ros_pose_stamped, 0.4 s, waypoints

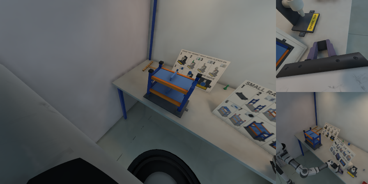R 658 -641 17, 23 -77 -60, -96 -28 0, 28. Base. Head 32 46. Camera 239 42 641, 59 36 -72, 52 -85 0
pose: {position: {x: 0.6579, y: -0.6410, z: 0.0170}, orientation: {x: 0.715, y: -0.537, z: 0.359, w: 0.267}}
gripper: {position: 0.0281}
base: {forward: 0.0000, left: 0.0000, turn_left: 0.000}
head: {pan: 0.551, tilt: 0.800}

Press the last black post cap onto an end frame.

pose: {position: {x: 0.6625, y: -0.5913, z: 0.0770}, orientation: {x: 0.718, y: -0.535, z: 0.356, w: 0.268}}
gripper: {position: 0.0003}
base: {forward: 0.0002, left: -0.0001, turn_left: 0.000}
